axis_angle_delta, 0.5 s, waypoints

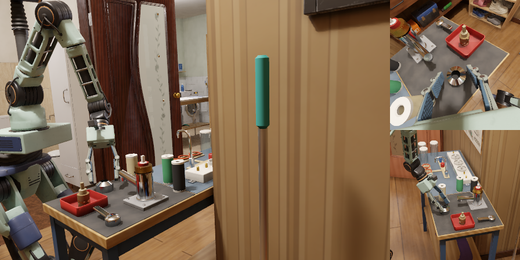R 441 -122 51, 32 -53 -79, -85 -53 0, 69. Camera 1028 -974 365, -28 94 -17, 96 28 -5

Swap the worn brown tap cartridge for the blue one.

position: 0.0 -0.1 -1.6; rotation: 0.41 -0.80 0.44 0.2; gripper: 4.6
